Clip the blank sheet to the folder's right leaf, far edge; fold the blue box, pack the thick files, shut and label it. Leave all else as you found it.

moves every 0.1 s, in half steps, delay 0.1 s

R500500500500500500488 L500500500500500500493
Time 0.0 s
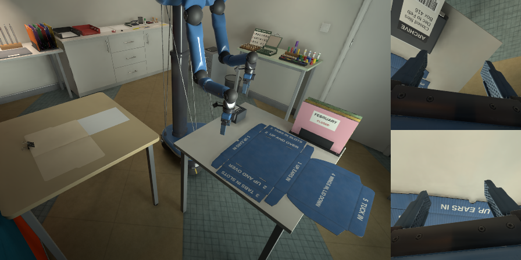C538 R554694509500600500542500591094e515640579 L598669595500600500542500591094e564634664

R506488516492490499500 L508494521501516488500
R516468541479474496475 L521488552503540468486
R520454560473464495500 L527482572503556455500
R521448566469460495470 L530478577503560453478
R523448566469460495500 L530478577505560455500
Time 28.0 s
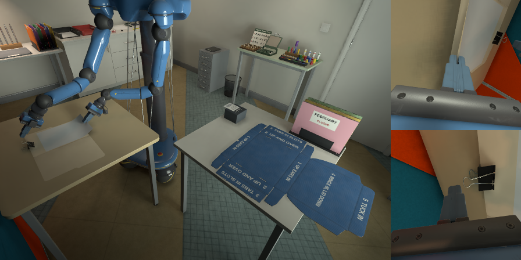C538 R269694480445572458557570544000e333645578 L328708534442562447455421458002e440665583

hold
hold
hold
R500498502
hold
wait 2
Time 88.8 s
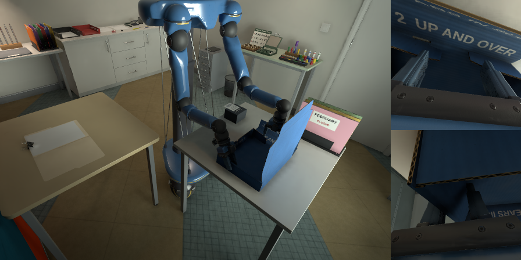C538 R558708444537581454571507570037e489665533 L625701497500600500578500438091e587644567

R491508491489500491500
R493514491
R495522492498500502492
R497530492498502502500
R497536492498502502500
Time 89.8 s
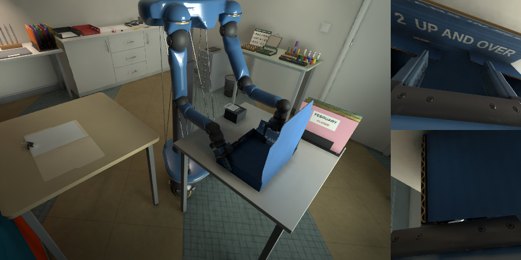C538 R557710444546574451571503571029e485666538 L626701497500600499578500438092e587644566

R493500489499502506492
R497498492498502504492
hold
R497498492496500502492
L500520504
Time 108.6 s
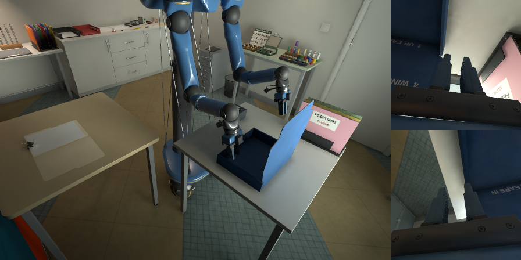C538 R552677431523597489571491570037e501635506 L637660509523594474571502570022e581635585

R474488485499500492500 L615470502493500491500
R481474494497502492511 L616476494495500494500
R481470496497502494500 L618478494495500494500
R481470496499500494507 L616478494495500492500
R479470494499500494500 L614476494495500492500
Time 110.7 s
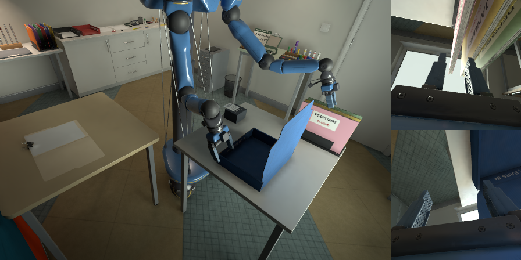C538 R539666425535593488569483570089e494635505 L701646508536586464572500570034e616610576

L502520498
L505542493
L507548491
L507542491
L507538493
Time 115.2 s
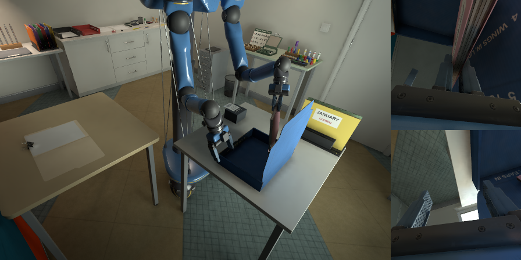C538 R540666425535593488570483570089e494635505 L607639475488583445585480452016e582628571

L470512423497532492500
L487528451495518492500
L498544478495508492500
L504552496493502491500
L504558502491500491500
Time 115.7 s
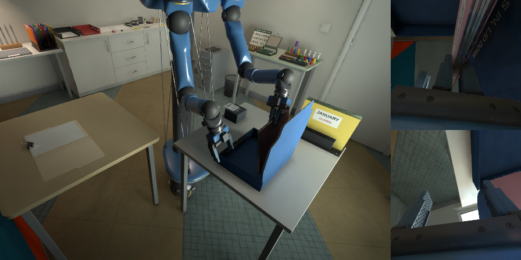C538 R540666425535593488569483570089e494635505 L599646456479583448568474432016e582618559

L502558504491498491500
L495556507489498489500
L489550513486500485500
L480542522482500482500
L471538531478500478500
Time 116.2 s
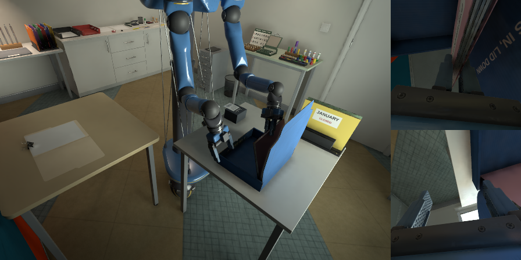C538 R540666425535593488569483570089e494635505 L598663457488579439565460435016e577627568

R498498502 L466538538475500474500
L465544536475500474500
L467546534475500476500
L471542529478500478500
L482526518489500487500
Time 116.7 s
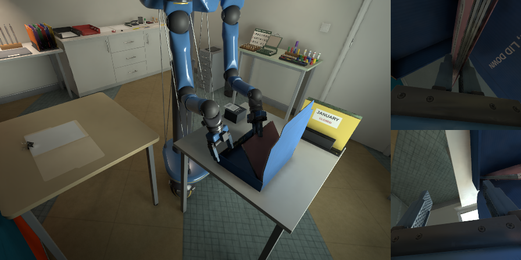C538 R539666426535593488569483570089e494635505 L589674467505562422552431449016e566640590

L495508507
hold
hold
L489532511506494497531
L480562520514488495540
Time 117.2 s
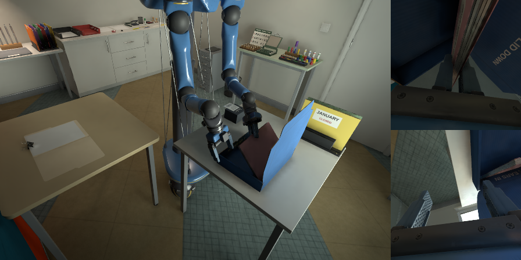C538 R539666425535593488569483570089e494635505 L587677469509557419547426453016e564642595

L478578522522484498540
L482586522529484505540
L491582515535488512540
L496554500534492517540
L498544500532494521536
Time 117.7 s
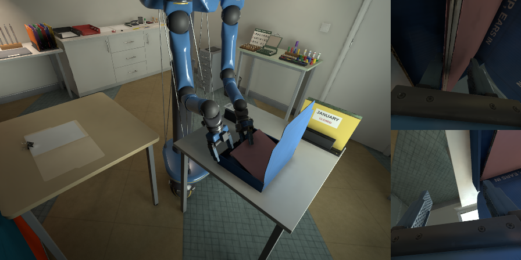C538 R539666425535593488569483570089e494635505 L582696474518571432554435446051e562641592

L498536502531496525528
L498530502529498525500
L497534506529500525500
L497524506527500525500
L495502507525502526500
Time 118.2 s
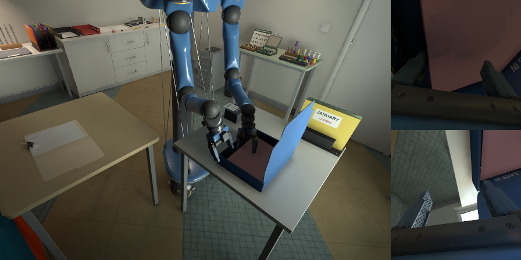C538 R539666425535593488569483570089e494635505 L582707474501590456567467434093e567634576

L495458507512502519500
L497420508497500510496
L512410519493494507500
L535414529491484507486
L565428542491472507500
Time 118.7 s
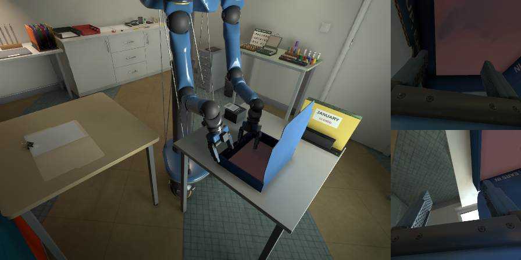C538 R539666425535593488569483570089e494635505 L582694477486592463571483432093e570633576

L588440551493464507489
L600444558492458505500
L607444561490456505489
L607444563490454505500
L607446563493454507491
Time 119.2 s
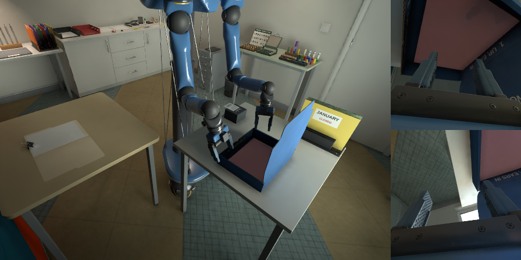C538 R539666425535593488569483570089e494635505 L606676491495588452591484461057e573639589

L609448559493456507500
L610450553492458505493
L611454547494458505500
L611456541494458505495
L610460535496460504500
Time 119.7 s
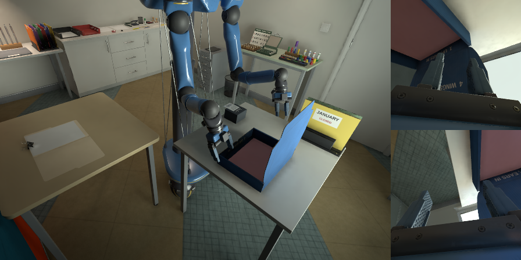C538 R539666425535593488569483570089e494635505 L636662506511584447599489503041e580639594

L612466531496464504500
L613470523498464504500
L612472517498466504500
L614474510498466504500
L615478506501466506497
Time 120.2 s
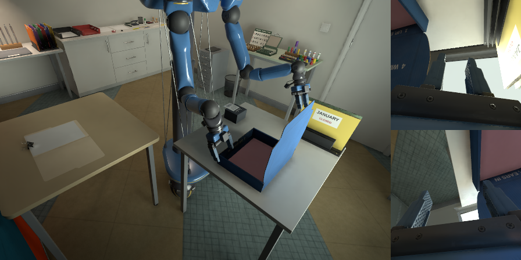C538 R539666425535593488569483570089e494635505 L667653514525584451593494537036e594632590

L615478502501468506500
L615480502500470504500
L613480503500470504500
L605480501500470504497
L564486501500480502500
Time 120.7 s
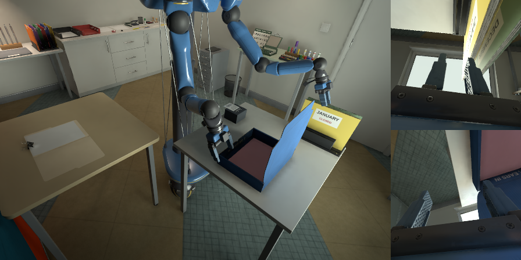C538 R539666425535593488569483570089e494635505 L699647515533586461577499564033e615615581

hold
hold
hold
hold
L500500500
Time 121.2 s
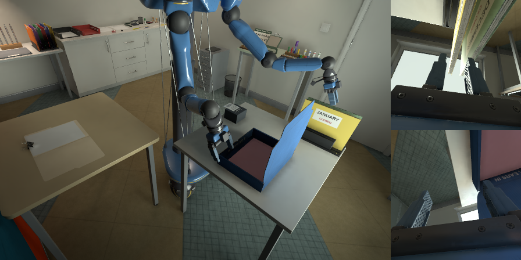C538 R539666425535593488569483570089e494635505 L708646515536586464571500570033e620608579

hold
hold
hold
L504522496
L507542493
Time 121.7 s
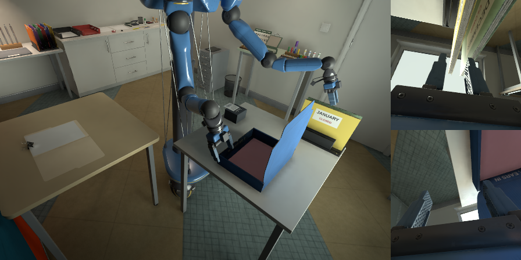C538 R539666425535593488569483570089e494635505 L708646515536586464571500570033e620608579

L507548493
L507544493
L507540491
L507532493
L504516496
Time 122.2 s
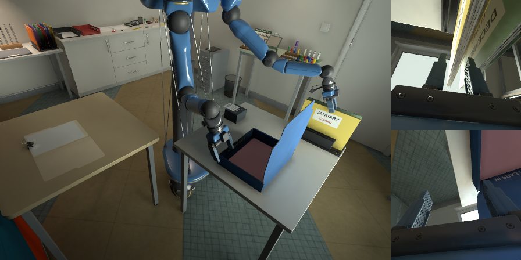C538 R540666425535593488569483570089e494635505 L710658513536586464571500570033e622605578

hold
hold
L498500502500500500467
hold
hold
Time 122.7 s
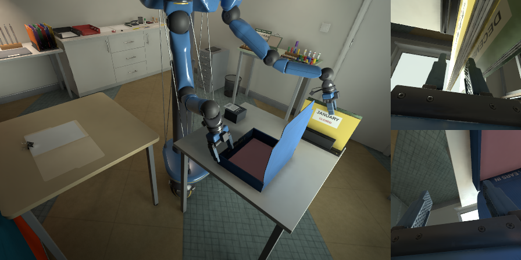C538 R539666425535593488569483570089e494635505 L710660513536586464571500570033e622604577

L500498500
hold
hold
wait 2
L500454500
L498412500
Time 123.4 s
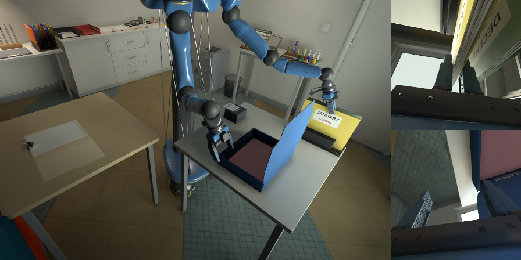C538 R539666425535593488569483570089e494635505 L710660513536586464571500570016e622604577

L488400503500502498500
R498498500500502498500 L471410509500506498500
L444432518498510498500
L418456524498514496500
R498498502 L395480533500518496500
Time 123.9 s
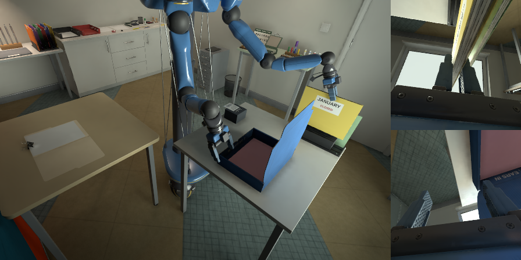C538 R540666425536593488570482569089e494635505 L701639516534586462575499566016e619610579

L383490536500522496500
L375496539500524496500
L375496539500522496500
L375496537500522496500
L376496529500524496500
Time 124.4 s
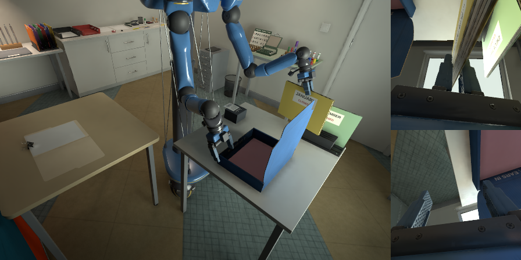C538 R540666425536593488570482569089e494635505 L672637525530585456586497552016e599630590

L382498508499530494500
L390498483499534494500
L397498454499540494500
L404498429499544492500
L412498410499546492500
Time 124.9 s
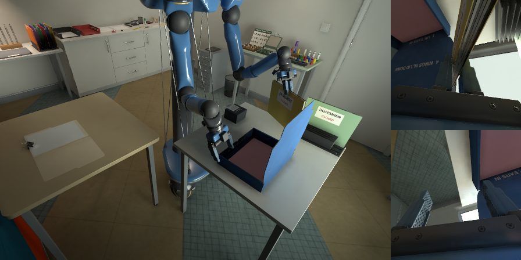C538 R540666425536593487570482569089e494635505 L638638521518583448598491520016e583638596

L418496402499548492500
L425496395499548492500
L431496392499548492500
L434496390499548490500
L436496388499546490500
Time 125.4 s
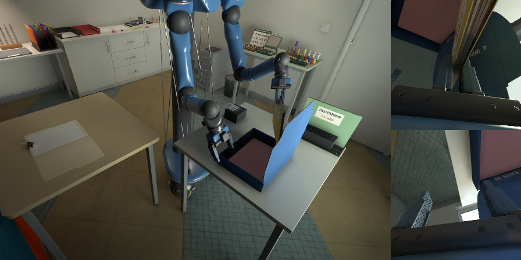C538 R540666425536593487570482569089e494635505 L617639493498583444595484474016e582635584

L440496386499546492500
L442496385499546492500
L449500393499542490500
L458506406497536492500
L478524440495522492500
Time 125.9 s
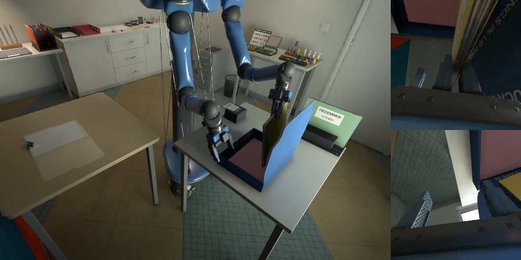C538 R540666425536593488570482569089e494635505 L601640462481583448574477437016e583621563

L497544474495508490500
L504556496493502491500
L502558504489500489500
L499558508487498487500
L491554511486498485500
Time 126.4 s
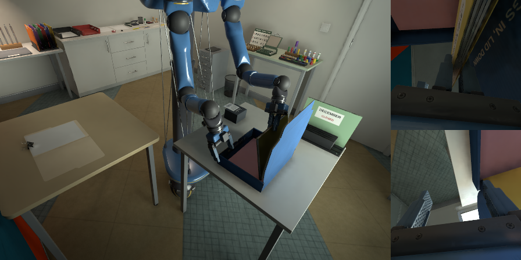C538 R540666425536593488570482569089e494635505 L600655456484581443567466434016e581621561

L480546520482500480500
L471538531477500476500
R498498502 L465538536475500474500
L465544536475500474500
L465546536475500476500
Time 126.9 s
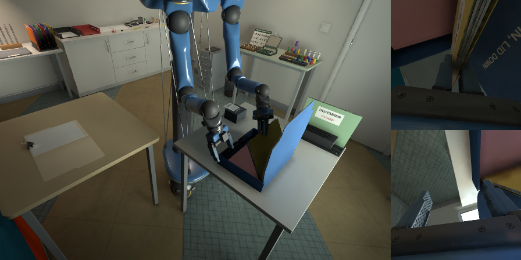C538 R539666425536592487570482569089e494635505 L593667463501569427557440444016e571635579

L469542531478500478500
L482526518487500487500
L495510507
hold
hold
L491532509506494497531
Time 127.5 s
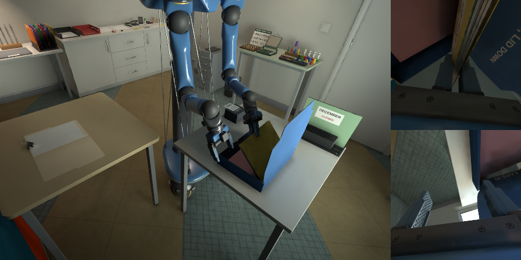C538 R539666425536592487570482569089e494635505 L587674468510557419548426453016e564641594

L482562520514488495540
L478576522522484498540
L482584520529484505540
L491586511536486514540
L499576506540490520540
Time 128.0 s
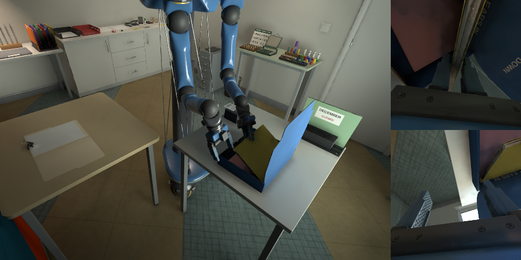C538 R539666426536592487570482569089e494635505 L583687472519564426550428451025e561641594

L498562504541494526540
L500550502539496530540
L500538502537498532540
L498524500531500529540
L496516504529502527529
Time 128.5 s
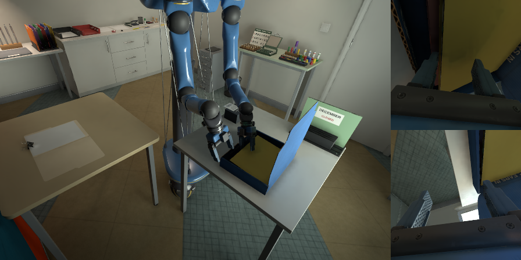C538 R540666425536593488570482569089e494635505 L583703473506587450565459437066e565636579

L491504511527502527500
L489464515514500521500
L495418513499500512495
L516410522493494507500
L540418534491484507485
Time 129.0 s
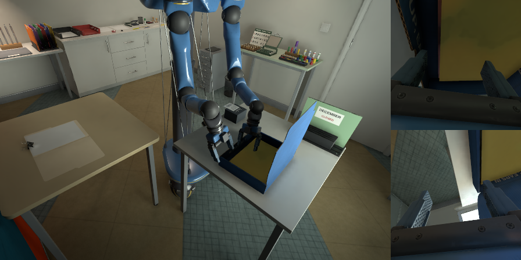C538 R540666425536593488570482569089e494635505 L582695474487593464571483431094e570632573

L571432549491472507500
L597444560493462507489
L607450565493458507500
L612452569490456505489
L612452571492456505500
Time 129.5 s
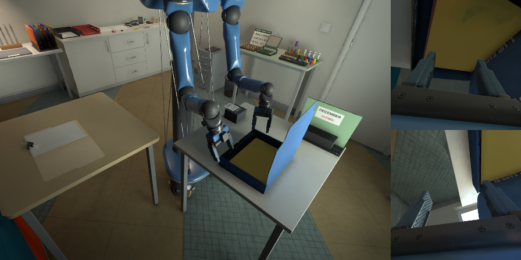C538 R539666425536592488570482569089e494635505 L602677488493589454588484455068e573638587

L612450571492456505491
L613452567492456505500
L615456561492456505493
L616458554494458505500
L618462550496460504496
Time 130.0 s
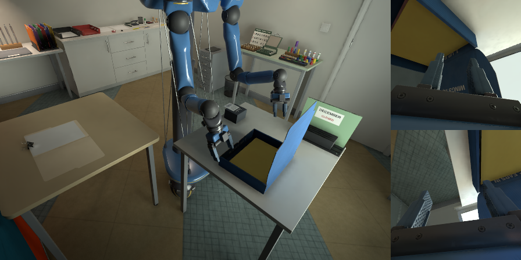C538 R539666425536592488570482569089e494635505 L633664507509585447599487496041e578639595

L617464542496462504500
L618466534496462504497
L617470528496464504500
L619474524499466506500
L618476516501466506500
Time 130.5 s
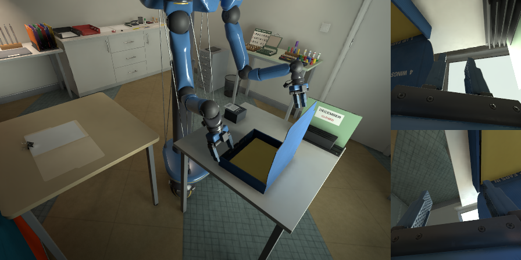C538 R539666425536592487570482569089e494635505 L666654518523584450595493532034e593634592

L620478510500468504500
L619480508500468504500
L619480508500468504500
L617480508500468504500
L609480507498472504500
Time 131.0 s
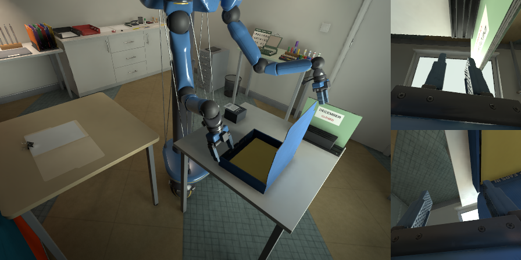C538 R539666425536592487570482569089e494635505 L700648521532585459580498559034e614618585

L567486505500482502500
L520496502
hold
hold
hold
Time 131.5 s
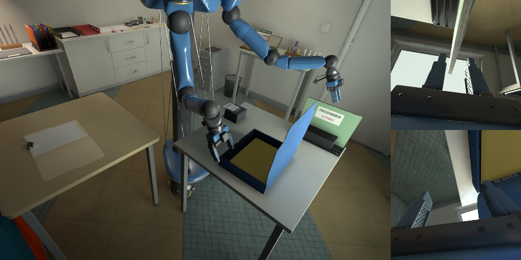C538 R540666425536593488570482569089e494635505 L715646523536586464571500570034e624605582

hold
hold
L500500498
hold
hold
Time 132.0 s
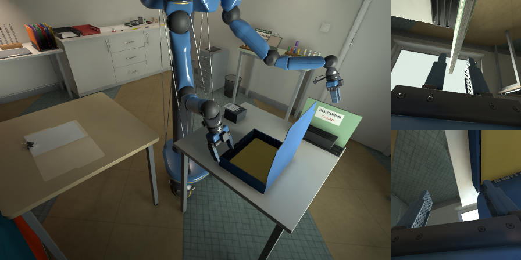C538 R540666425536593488570482569089e494635505 L715646522536586464571500570034e624605582

hold
L504522498
L508544495
L507548493
L507544493
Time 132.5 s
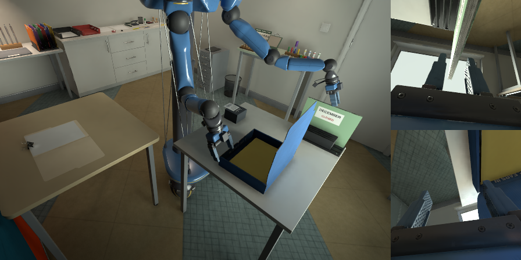C538 R539666425536592487570482569089e494635505 L716652521536586464571500570034e625604582

L507538491
L507530493
L504516496
L500504500
hold
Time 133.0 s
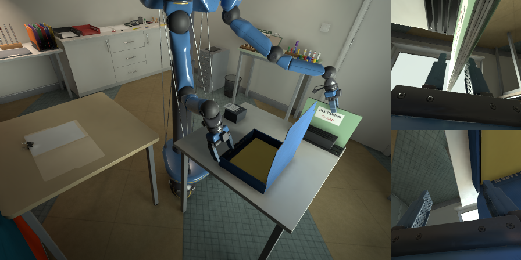C538 R539666425536593488570482569089e494635505 L717660519536586464571500570034e627599580

L500500502500500500466
hold
L500498500
hold
hold
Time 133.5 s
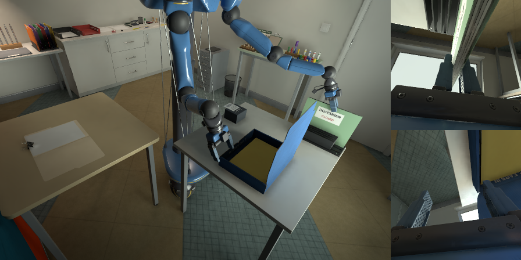C538 R539666425536593488570482569089e494635505 L717660520536586464571500570016e627599580

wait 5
L500498500
hold
hold
L500454500
L498412500
L490400501498502498500
L470410505498506498500
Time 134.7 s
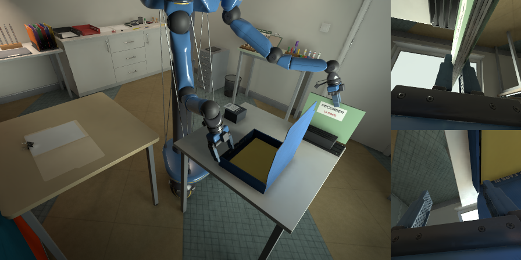C538 R540666425536593488570482569089e494635505 L717649520535586464571500570016e627600580

L445432510500510498500
L419456514500516496500
L395480519500520496500
L381492520500522496500
L373496521500524496500
